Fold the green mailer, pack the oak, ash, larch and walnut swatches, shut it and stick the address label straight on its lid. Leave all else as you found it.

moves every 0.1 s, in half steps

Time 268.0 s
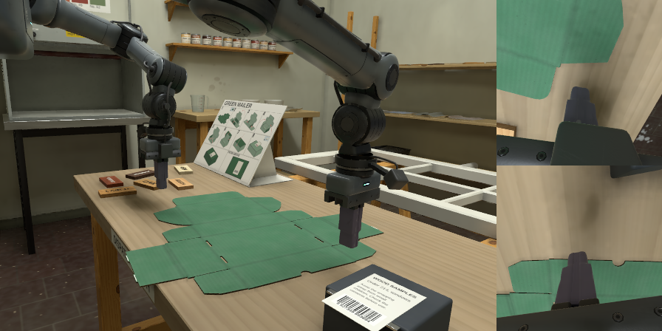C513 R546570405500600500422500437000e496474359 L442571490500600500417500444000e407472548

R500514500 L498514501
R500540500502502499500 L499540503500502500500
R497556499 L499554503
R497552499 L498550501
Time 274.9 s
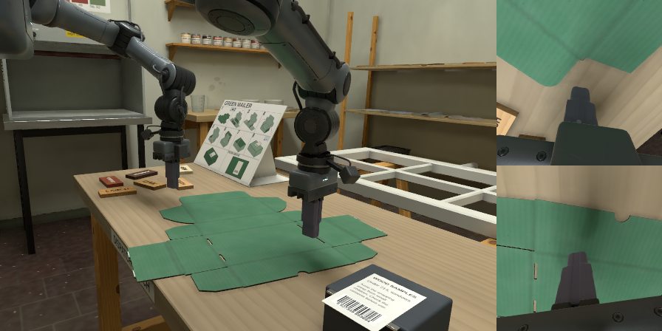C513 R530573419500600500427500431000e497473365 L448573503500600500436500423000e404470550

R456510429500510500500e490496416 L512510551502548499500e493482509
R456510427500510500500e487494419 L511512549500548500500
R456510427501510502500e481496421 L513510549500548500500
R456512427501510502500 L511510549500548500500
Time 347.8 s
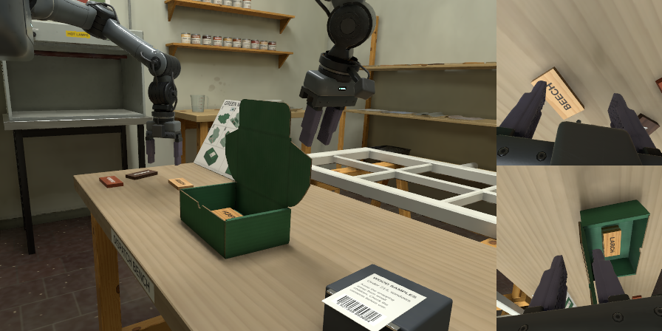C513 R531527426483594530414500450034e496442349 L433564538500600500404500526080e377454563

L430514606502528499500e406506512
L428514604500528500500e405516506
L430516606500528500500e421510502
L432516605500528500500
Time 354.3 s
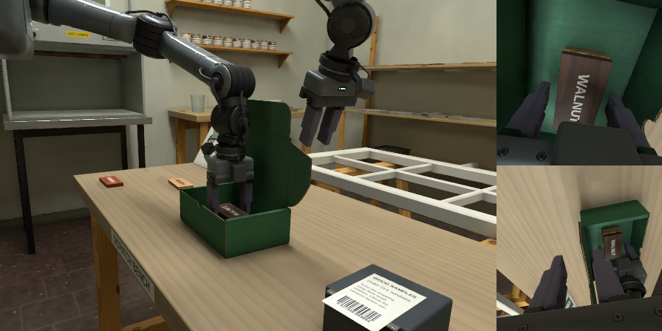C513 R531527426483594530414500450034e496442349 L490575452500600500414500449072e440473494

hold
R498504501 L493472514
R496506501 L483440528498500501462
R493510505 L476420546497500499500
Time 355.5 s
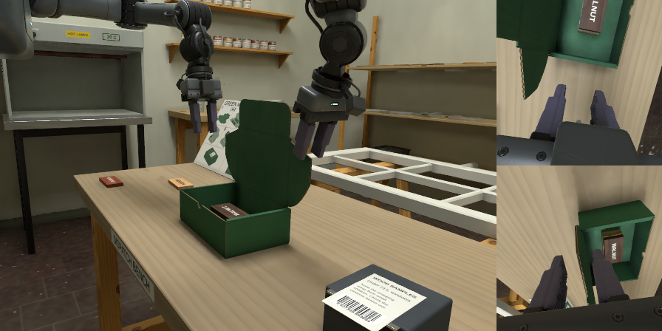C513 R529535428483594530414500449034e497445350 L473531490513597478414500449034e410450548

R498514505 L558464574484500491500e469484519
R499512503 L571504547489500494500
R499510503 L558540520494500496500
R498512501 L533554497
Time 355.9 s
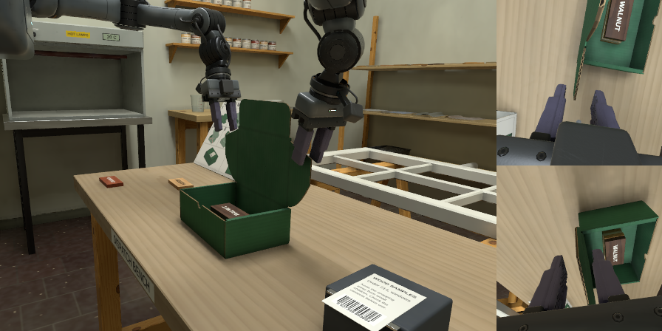C513 R528537428483594530414500450034e497446351 L486533498517594471414500449034e408451550

R499510503500498500466 L515548490499500498466
R497508503 L507532491
R497508503 L503516497
hold
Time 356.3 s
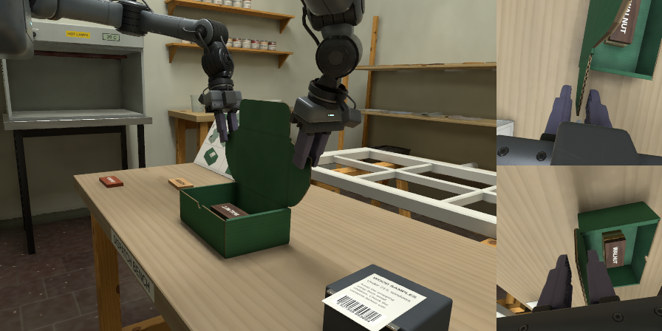C513 R528539429482594530414500449015e497447352 L488539497518594471414500449014e411455548

L499502498
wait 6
R502500499
hold
R502498499
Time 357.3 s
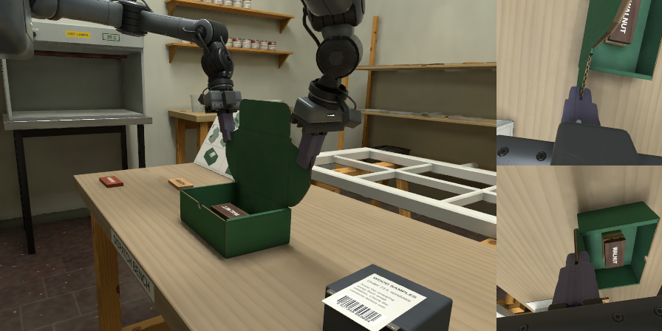C513 R528539429482594530414500449002e498448352 L488539497518594471414500449002e411455548

hold
hold
R494500496500520500500 L494502496500480500500
R486500493500542500500 L487502490500458500500
R475500491500560500500 L480502482499440503500
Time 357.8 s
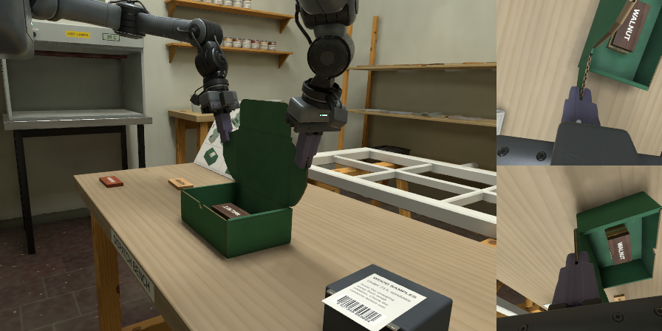C513 R526539428489594533405500468002e496449347 L486539495524594475427501432002e409456549

R468500491500574500500 L479502474499426503500e491510506
R464500497500582500500e482512451 L481502469498418501500
R464500502501586502500e491506473 L487502467499414503500
R467500509499586503500e503504501 L493502466499414503500
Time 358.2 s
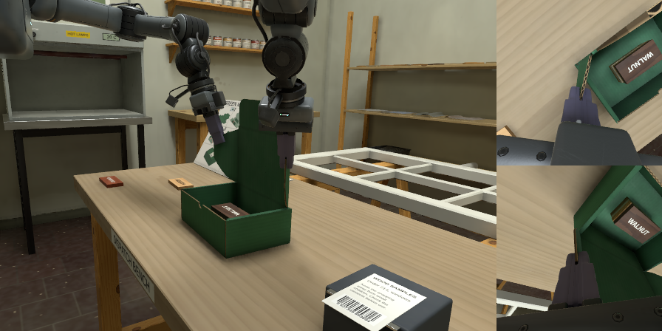C513 R518539428511594533405500531002e493452337 L482539488534594494482500402002e410459548

R471500514499584503500e511506522 L497502465499416503500
R473502517500580500500e516506541 L502502467498420501500e571472435
R477500518500568500532e518502551 L507502474500432500500e565466437
R494500507501518502500e507500517 L502502495500480500500e518484480
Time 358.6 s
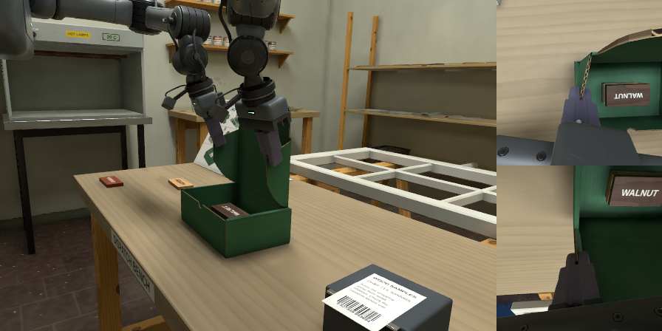C513 R513539431526594523433501575002e495453344 L483539482532594512534500406002e424455535

R510500494501468502500 L496502512498532501500
R520500485498436501500 L495502526498560501500
R523496482500426500540 L496502527500564500500
R517472478500444500540 L498502522500552500500e459494538
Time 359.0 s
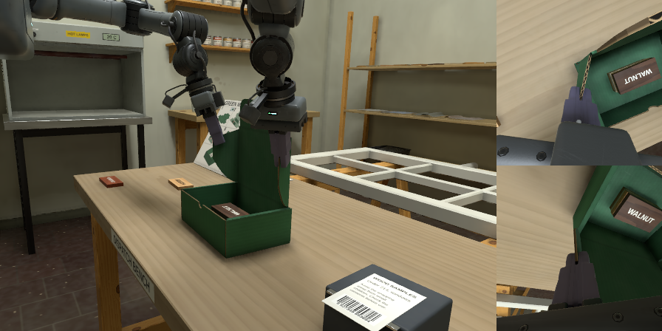C513 R517539428512594532407500537002e493453337 L482539487534594497492500400002e415455544

R512442476500464500540 L499502513500534500500
R529422491500460500540e496460489 L498502512501516502500
R545422506498444501540e508456525
R562440531496434500540e523456568
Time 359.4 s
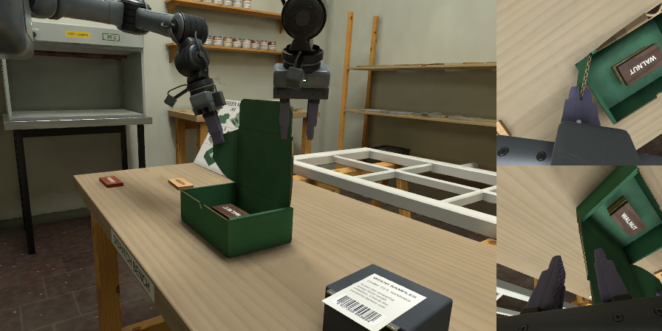C513 R525523427501595532400501500042e493445337 L482539488533594493481499402002e412454547

R570460552493430499530 L501502502
R567468564490430497500
R552470572490436497500
R509478587495458498500
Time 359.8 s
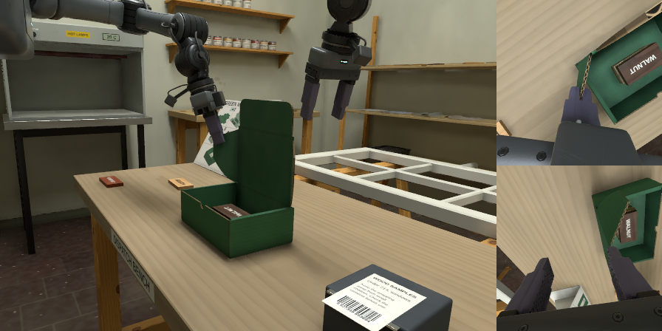C513 R537516442487596524412500453068e498437366 L482539488533594493481499402002e412454547

R463486601499482498500
R436492603
R431492603e491494564
R433492602 L498502501500500500500
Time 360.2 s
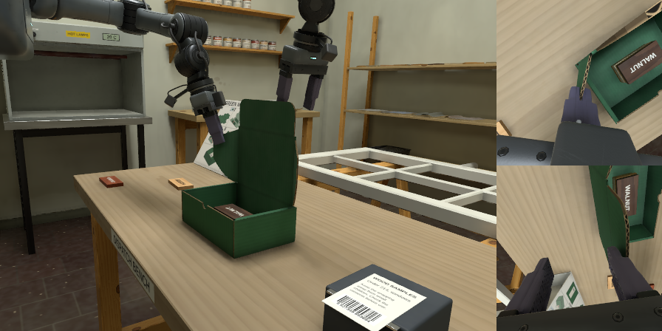C513 R524514465487597523414500449068e497435383 L482539488534594493481500402002e412454547

R434492600500500500500
R444494585
R454496564
R460498525
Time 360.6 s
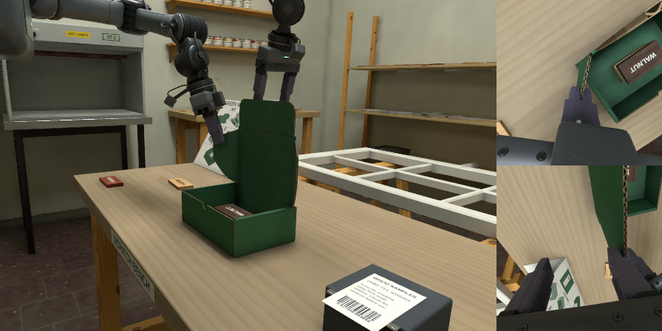C513 R512512481487597523414500449068e494436397 L482539489534594493481500402002e412454547

R465502493
R465508477
R461516477
R461528477
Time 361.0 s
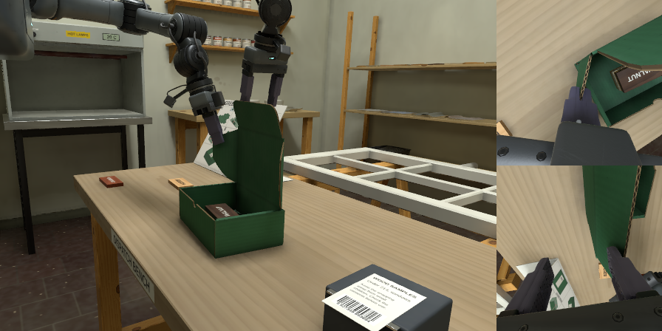C513 R506514478487596523414501449067e496437391 L482539488534594493480500402002e412454547

R463538478e509518475
R468550479e508518477
R475556482
R481558484
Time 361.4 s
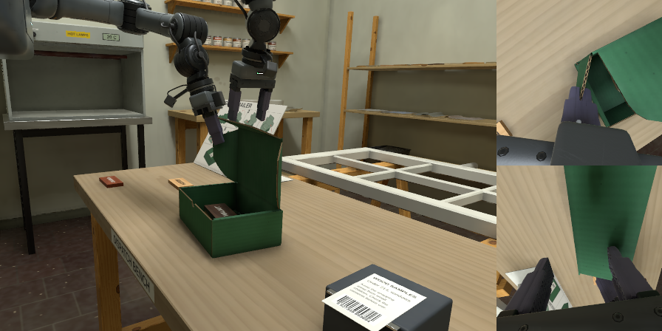C513 R498522474486596523414500449068e497441386 L482539488534594493480500402002e412454547

R486558486499500498460
R497554493499500498460
R509550501499498498460
R516540507
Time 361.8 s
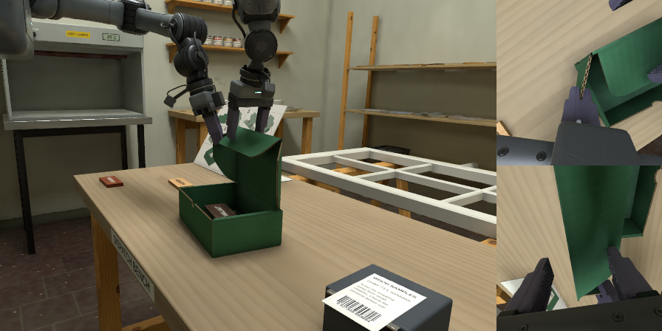C513 R498532473487596523414500449068e498447386 L482539488534594493480500402002e412454547

R516528509500500500500
R512514508500500500460
R506506504502500499460
hold
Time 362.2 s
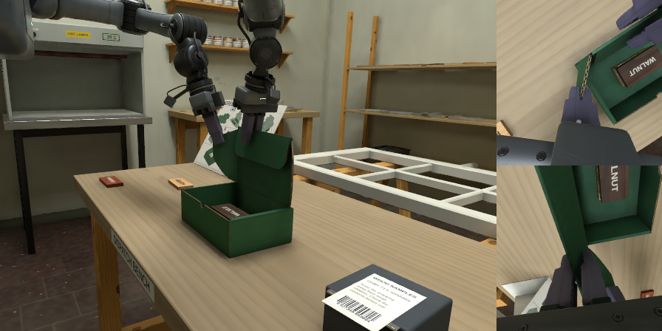C513 R500536474486596523414500449009e498449388 L482539489534594494481501402002e412454547

hold
L502500499
hold
hold
hold
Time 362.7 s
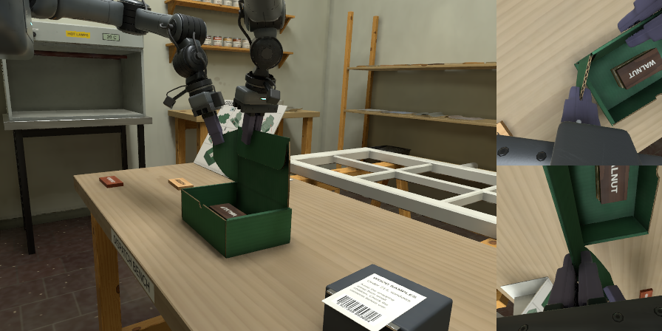C513 R500536474485596522414498449008e498449388 L482539489535593494481501402002e412454547

R499502503502498495537
hold
hold
hold
R503502501500500496500
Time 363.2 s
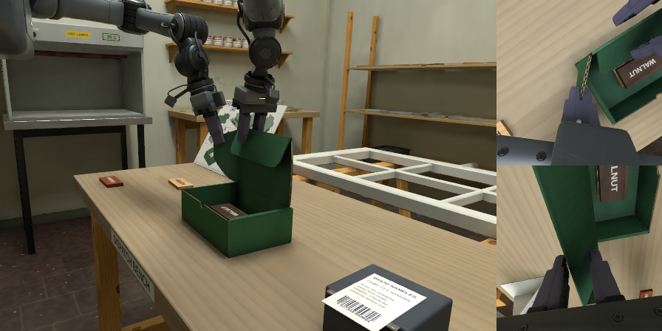C513 R500536474486596523414500449036e498449388 L482539489534594494481500402002e412454547

hold
hold
hold
R497496497502500499517
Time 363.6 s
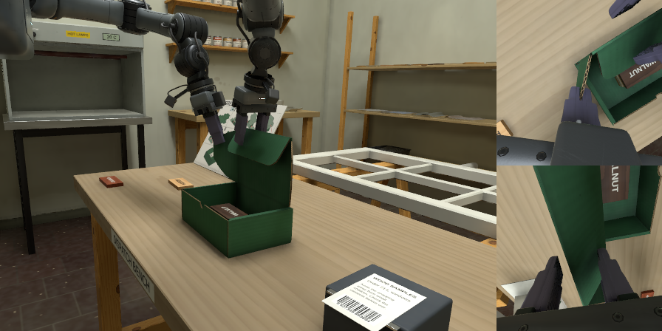C513 R500536474487597522414500449045e498448389 L482539489534594494481500402002e412454547

R488486492
R487472488500500500500 L499500498498502501518
R494458490 L499502498498504501500
R506450483 L501502502498506501500
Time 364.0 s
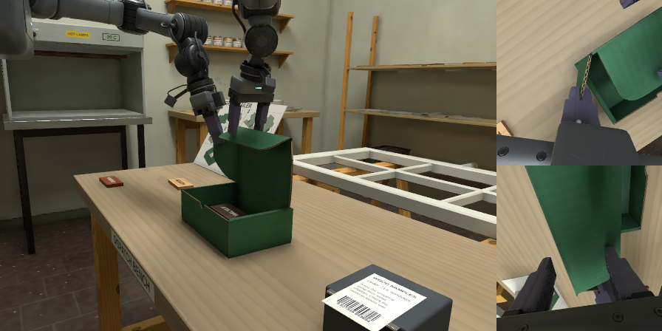C513 R498528472487596523414500449062e498446385 L482539489533594493479500402003e412454547

R520450464 L501502504498510501500
R537462438495500498460e502466452 L501500504500514500500
R556480415489502494460 L502498506500514500500
R569494403484504491460 L496484506500510500500
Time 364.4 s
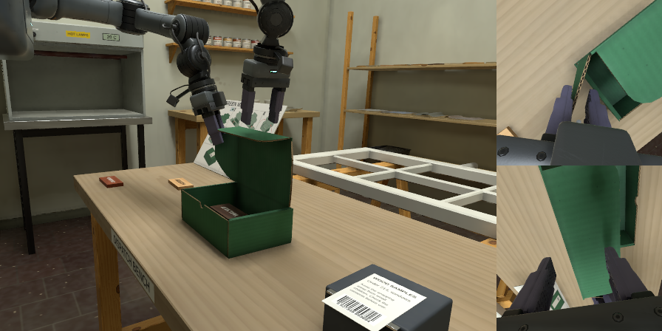C513 R508522457490598518413500450062e498439375 L482539490532594490470500405020e411454548

R574498399483504490500e495464461 L488460507
R573498397483504490500e493460466 L488448513502514506500
R571498398481506490471e494476464 L496454521510534515500
R567522409484506491500e498498475 L507472529517548521500
